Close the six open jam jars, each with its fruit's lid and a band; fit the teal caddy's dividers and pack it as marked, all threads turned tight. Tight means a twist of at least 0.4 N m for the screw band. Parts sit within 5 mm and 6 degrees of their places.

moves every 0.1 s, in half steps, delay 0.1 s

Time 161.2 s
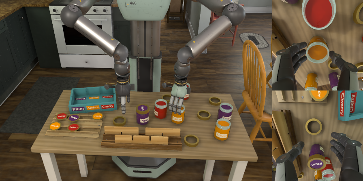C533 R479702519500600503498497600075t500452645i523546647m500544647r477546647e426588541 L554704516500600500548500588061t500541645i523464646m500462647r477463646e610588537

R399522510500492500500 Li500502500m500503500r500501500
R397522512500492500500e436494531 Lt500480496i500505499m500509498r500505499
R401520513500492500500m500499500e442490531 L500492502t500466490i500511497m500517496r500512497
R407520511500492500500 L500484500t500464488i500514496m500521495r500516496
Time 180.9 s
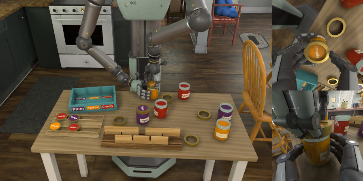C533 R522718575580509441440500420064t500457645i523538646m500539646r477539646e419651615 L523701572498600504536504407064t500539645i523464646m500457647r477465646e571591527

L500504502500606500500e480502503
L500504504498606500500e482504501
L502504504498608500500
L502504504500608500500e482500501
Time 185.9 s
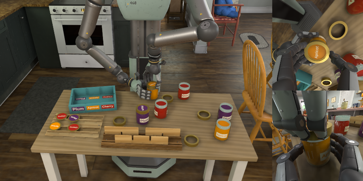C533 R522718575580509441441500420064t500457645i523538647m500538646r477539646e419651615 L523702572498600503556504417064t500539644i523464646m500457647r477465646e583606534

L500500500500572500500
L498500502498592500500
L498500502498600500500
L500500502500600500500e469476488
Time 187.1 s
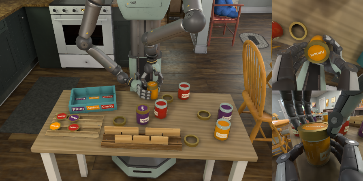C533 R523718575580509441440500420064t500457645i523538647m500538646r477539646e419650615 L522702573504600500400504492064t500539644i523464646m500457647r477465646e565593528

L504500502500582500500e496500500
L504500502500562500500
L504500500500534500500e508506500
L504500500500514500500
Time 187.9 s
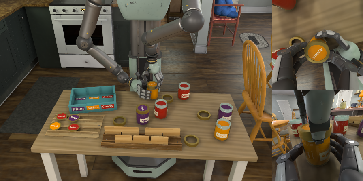C533 R522718575579509439439500421064t500457645i523537647m500538646r477539646e420651616 L522702573503600499411503545064t500539644i523464646m500457647r477465646e563592528

Rt500499500i500501500m500500501r500500501
Rm500501500r500501500
L502498500500500500500
R500500504t500500499i500501500m500500499r500501500
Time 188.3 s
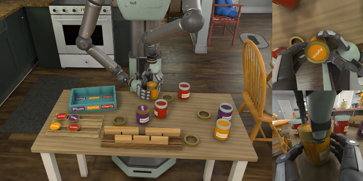C533 R522718575580509440440500420068t500454645i523540647m500540647r477541647e419651615 L522702573503600498410503542064t500539644i523464646m500457647r477465646e563593528

R492498508t500498500i500502500m500502500r500503500 L502492500
R483498515t500494500i500508500m500508500r500508500 L502484500
R471496524t500490500i500513499m500512500r500510500e482492505 L502472502
R460494530t500490500i500512499m500511500r500510500e476490507 L500464504
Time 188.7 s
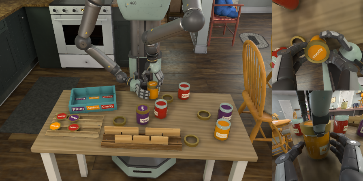C533 R520717577580509441440500420076t500451645i523544647m500545647r477545647e418650615 L522701573503600498409503542064t500539644i523464646m500457647r477465646e564592528

R465496526t500494500i500507500 L500466504
R477498519t500498500 L500476502
R491496510m500501500 L502488502
hold
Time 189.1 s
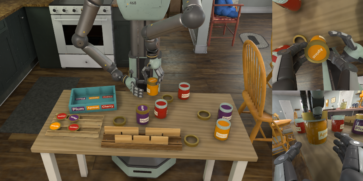C533 R513717582580509441440500420091t500445645i523554647m500553647r477553647e413648617 L522695573503600498409503542064t500539644i523464646m500457647r477465646e563587527

hold
hold
L500496502
R500498502t500502500i500499500m500499500r500498500
R498488504t500506500i500495500m500495500r500495500
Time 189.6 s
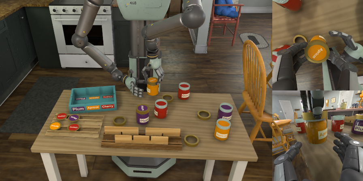C533 R513717582580509441440500420091t500445645i523554647m500554647r477553647e413648617 L522695573503600499409503542064t500539644i523464646m500457647r477465646e563587527

R492474502500500502500t500505500i500492500m500492500 L500496500500498500500
R476454493502500508500i500496500m500495500r500495500 L492498496500488500500
R455440479503500516500t500502500i500496500m500495500r500495500 L483498489500476500500
R432450468507498524500t500502500i500495500m500496500r500495500e408424457 L469498480500460500500
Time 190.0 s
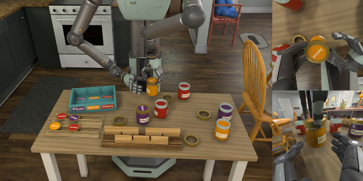C533 R509709581579513441440498420080t500449645i523548647m500547647r477548647e406644615 L521695572503600499407503536064t500539644i523464646m500457647r477465646e563587527

R416470459508496531500t500503500e410414459 L460498472498446502500
R410486457508496535500t500504500e420412469 L454500467498442502500
R410492457508496535500t500504500e431414480 L456500469500442502500
R410494455508494535500t500502500m500499500r500499500e439412485 L458498470500440502500
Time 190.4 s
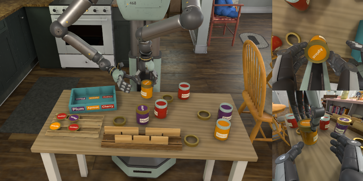C533 R490704572575535444444490418074t500452645i523544647m500544647r477544647e387626608 L512696565503600500400503498064t500539644i523464646m500457647r477465646e562589527

R410496457508494535500t500508500i500495500m500495500r500495500e446412491 L458498470500440500500
R410496457508494535500t500502500i500500499m500499500r500499500 L458498470500442500500
R408494455510492535500i500501500 L456498469498442502500
R410494453512492533500m500502500r500502500 L456498467498440500500
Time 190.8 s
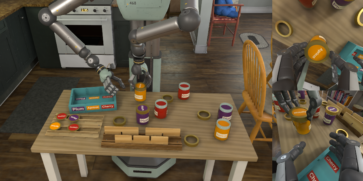C533 R470704562565557450451481415068t500456645i523542646m500542647r477542647e375608606 L502696558502600501411503454064t500539644i523464646m500457647r477465646e559591528

R410496453512492533500 L456500469500440500500
R410496453510490535500 L458502468500442500500
R412496455512490535500 L460506470500444500500
R412496455512490533500 L465514476500454500500
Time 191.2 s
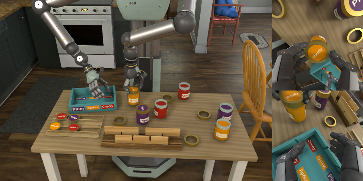C533 R449704551552576460462478410070t500455645i523543647m500543647r477543647e370593608 L492697551502600503440503420064t500539644i523464646m500457647r477465646e555595530

R410496455514490533500e497470480 L475522483498466500500
R410498457514490533500e502476468 L488520493498482502500
R410496453514488533500 L498518498500494500500t500471493i500515497m500519498r500515497
R412496455516488531500 Lt500490499i500505500m500506500r500505500
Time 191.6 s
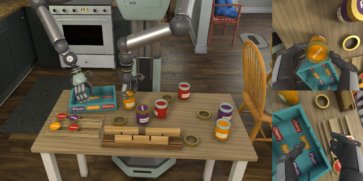C533 R428704541534590472475480405070t500455645i523543647m500543647r477543647e369586605 L487702548502600503459503409064t500539644i523464646m500457647r477465646e551599532

R412496453516488531500 Lt500501500i500499500m500499500r500499500
R410498453516486531500
R412502453518486531500 Li500499500m500499500r500499500
R418512455518488529500 Lt500500499i500499500
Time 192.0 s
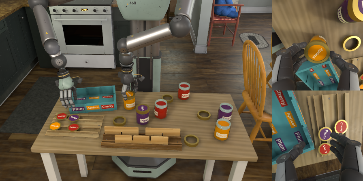C533 R408704531515598486488487402070t500455645i523543647m500543647r477543647e371585596 L487703547502600503459504409069t500542644i523462647m500455647r477463647e551600532

R426522460515490527500 Lt500502500i500497500m500497500r500497500
R453528475511492519500e531512444 L504498504t500506500i500491500m500493500r500491500
R480528491e522512463 Lt500510501i500489500m500492500r500487500
R496516500 Lt500507501i500492500m500495500r500491500
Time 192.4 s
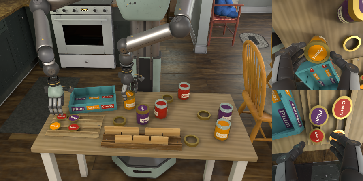C533 R394709524501600496496496400070t500455645i523543647m500543647r477543647e377587582 L487703548502600503459504409076t500545644i523457647m500451647r477458647e551600532

R500506504500500502500 L502498502i500497500m500499500r500496500
Lt500501500m500502500
hold
Lm500503500
hold
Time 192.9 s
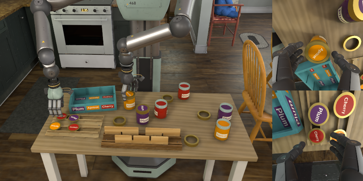C533 R393711524500600497496497400070t500455645i523543647m500543647r477543647e378588580 L487703548502600503459504409083t500550645i523452647m500449647r477452647e551600532

R504496502 Lm500502500
L504498502
R504496502
hold
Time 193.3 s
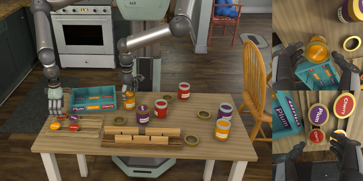C533 R393711524500600497496497400070t500455645i523543647m500543647r477543647e378588580 L487703548502600503459504409081t500550645i523452647m500451647r477452647e551600532

hold
hold
R502510504 L502482502
R504524506500502500500 L504464500498496502500t500502500i500498500m500498500r500498500e505468488
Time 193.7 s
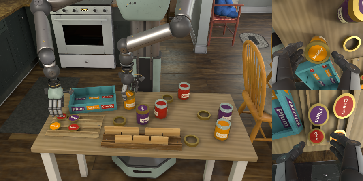C533 R393711524500600496496496400070t500455645i523543647m500543647r477543647e378588580 L488702548502600503459504409081t500550645i523452647m500451647r477452647e551600532

R504538506 L516452499497476510500t500505500i500494500m500495500r500495500e537466482
R504546504 L528446496497454518500t500505500
R506536502 L540458494499438524500i500496500
R504520502t500502500i500498500m500498500r500498500 L544474494500428528500
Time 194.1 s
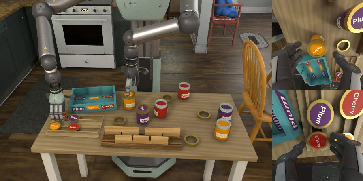C533 R394720525500600497495497400070t500455645i523543647m500543647r477543647e381592578 L491692546492600501481499402088t500554645i523447647m500447647r477447647e560594529

R502508502t500505500i500495500m500495500r500495500 L546484495504424530500
L544490494508424531500
Rt500505500i500495500m500495500r500495500 L542492492512426533500
Rt500505500i500495500m500495500r500495500 L542492492516428535500
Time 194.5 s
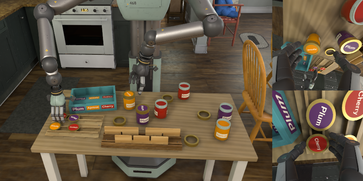C533 R394722525500600497495497400063t500459645i523539647m500539647r477539647e382594577 L500689544472596494537506407090t500555645i523446647m500447647r477447647e587599532

Rt500501500i500500499m500499500r500501500 L544494492520430535500e628522567
R502496502i500501500r500502500 L544494492524432535500e620516575
R502490502r500502500 L544494492528432538500e612512584
R502484502 L542494492530434540500e599508588
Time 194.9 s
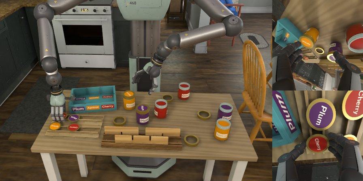C533 R394722525500600497495497400062t500460645i523538646m500539647r477538647e382594578 L510688542452587489574534442090t500555645i523446647m500447647r477447647e615605546

R500474502 L542494492534438540500
R502466502 L542494492538442542500
R502468502t500501500r500499500 L542494492540444542500
R502478502 L543496490544446542500
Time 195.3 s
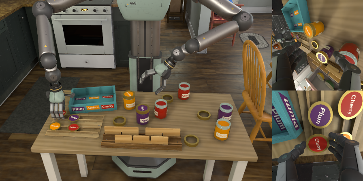C533 R394716525500600496495496400062t500460645i523539647m500539647r477539647e380592579 L519686540434573483575566493090t500555645i523446647m500447647r477447647e634605564

R500490502 L543498490548448545500
L543500490550452545500
L542504492552456545500
L541508490554460545500
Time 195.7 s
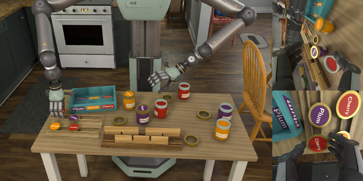C533 R394714525500600497495497400062t500460645i523539647m500539647r477538647e379590580 L528686537420556479543579544090t500555645i523446647m500447647r477447647e643603578

L540512492556464545500
L542516492557468547500
L543524490561472549500e491528512
L541534490563476550500e482542507
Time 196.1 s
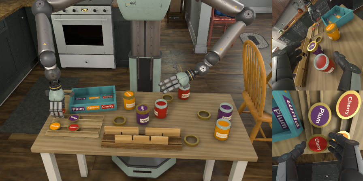C533 R394714525500600497495497400062t500460645i523539647m500539647r477538647e379590580 L537689535410535476502559581090t500555645i523446647m500447647r477447647e645605584

L539550490563480548500e469562510
L538568492560484545500e453580515
L530584494548488537500e437592515
L520592497533494526500e427592510
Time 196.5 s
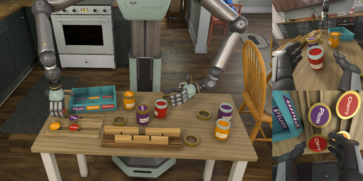C533 R394714525500600497495497400062t500460645i523539647m500539647r477538647e379590580 L546701532404514474476514596090t500555645i523446647m500447647r477447647e638618587

L510574501517496513500
L504548500508498504500
L502522500
hold
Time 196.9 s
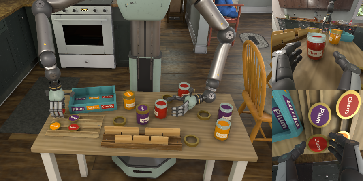C533 R394714525500600497495497400062t500460645i523539647m500539647r477538647e379590580 L548715532404508474474499596090t500555645i523446647m500447647r477447647e626633589

R502498502
hold
hold
hold
hold
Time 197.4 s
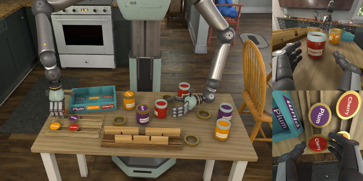C533 R394714525500600497495497400062t500460645i523539647m500539647r477538647e379590580 L548715532404509474473500596090t500555645i523446647m500447647r477447647e625633589

hold
R506482502500498500500 L506500498
R518466503500490502500 L512502495
R544458502500470502500e498476494 L504502492
R572462506500452502500e507478478 L491502489
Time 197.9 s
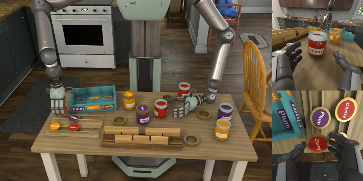C533 R397710525500600497501497400062t500460645i523539647m500539647r477538647e378589581 L549715531404509474473500596090t500555645i523446647m500447647r477447647e625633588

R590470505502442502500 L473502486
R594480505502438504500 L463502488
R596484505502436502500i500499500m500498500 L466502492
R592486507502438502500 L478502497t500496500i500501500m500501500r500501500
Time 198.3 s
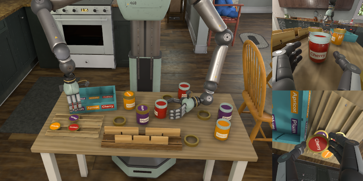C533 R416704526499600497544498410062t500460645i523539647m500539647r477538647e381585575 L543716528404508474473500596090t500555645i523446647m500447647r477447647e622635586

R592484507502438502500e539492448 L486500499t500492500i500505500m500505500r500505500
R594484507502438502500 L490500499t500489500i500508500m500508500r500508500
R596486505502438500500 L494500500t500490500i500510500m500511500r500511500
R596488505502438500500 Li500511500m500511500r500511500
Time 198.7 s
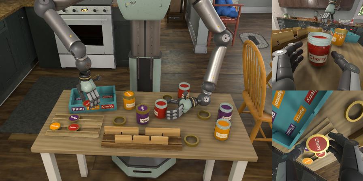C533 R436701526499600498580499440062t500460645i523538647m500539647r477538647e388584565 L540717528404509474473499596077t500547645i523452647m500452647r477452647e620636585

R594486505502438502500 Li500512500m500512500r500512500
R592486507502438502500e563490445 Lt500508500i500512500m500512500r500512500
R592486507502438500500e565490450 Lt500503500i500501500m500501500r500501500
R594484505502438500500e571492452 Lt500489499i500503499m500503499r500503499
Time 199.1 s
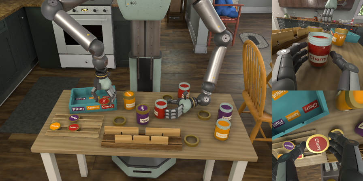C533 R457699527499600500599501484062t500460645i523538647m500539647r477538647e400584554 L540717527404509474473500596064t500547645i523464647m500465647r477465647e620636585

R592486505502438500500e577492454 Lt500472496i500510498m500510498r500509498
R592486505500438500500 Lt500460490i500520496m500520496r500520496
R592486507500438500500 Lt500464490i500520496m500520496
R594486507502438500500 Lt500463489i500524495m500523495r500522495
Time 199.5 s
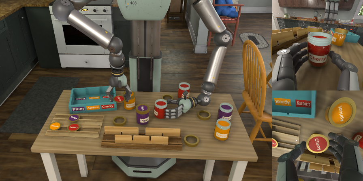C533 R478696528499600500595500531062t500460645i523538647m500539647r477538647e416582544 L540717528404509474473499596058t500541645i523465646m500465646r477466646e620636585

R592486505502438500500 Lt500465490i500522495m500522495r500521495
R592486505502438498500e594488475 Lt500469492i500520496m500519496r500518496
R592486505502438498500e591484481 Lt500473494i500517497m500517497r500516497
R590486507500440498500e591488487 Lt500477496i500515498m500514498r500513498
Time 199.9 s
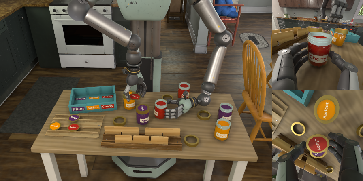C533 R498693528499600502570499571062t500460645i523538647m500539647r477538647e436580537 L540717527404509474473499596058t500541645i523465647m500466646r477467646e620636585

R592486507500438498500e591488493 Lt500482497i500512498m500512498r500511498
R590486505500438498500e594484497 Lt500486498i500510498m500510498r500509498
R590486505502438500500e598488503 Lt500491499i500508499m500507499r500506499
R590488507502438500500e598492509 Lt500495499i500505499m500505499r500504499
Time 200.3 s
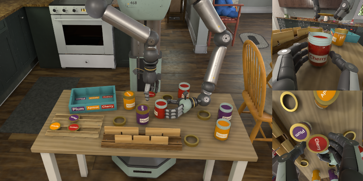C533 R519690529500600503530498595062t500460645i523538647m500539647r477538647e456576535 L540717527404509473473500596059t500543645i523465647m500466647r477467647e620636585

R590498507500440498500 Lt500494500r500504500
R582508505500444496500e579520518
R554520505500462498500e549542517 Lr500503500
R526526503500480498500e525544511 Lm500504500
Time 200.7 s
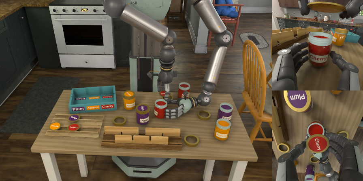C533 R538691530500600504487496599062t500460645i523538647m500539647r477538647e475577538 L540717527404509473473499596060t500544645i523466647m500466647r477467647e620636585

R506518502e510532505
hold
hold
hold
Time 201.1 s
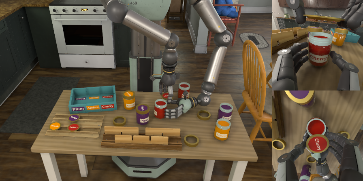C533 R540694530500600504482496598062t500460645i523538647m500539647r477538647e478583540 L540717527404509474473499596060t500544645i523466647m500466647r477467647e620636585

R500498502
hold
R496500502 L498498502
R494500504 L496498502
hold
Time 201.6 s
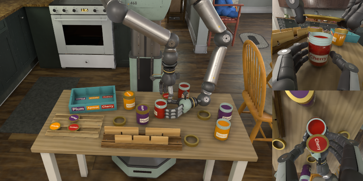C533 R540694530500600504482497598062t500460645i523538647m500539647r477538647e478583540 L540717527404509474473499596060t500544645i523466647m500466647r477467647e620636585

hold
hold
R484506499
R470518496
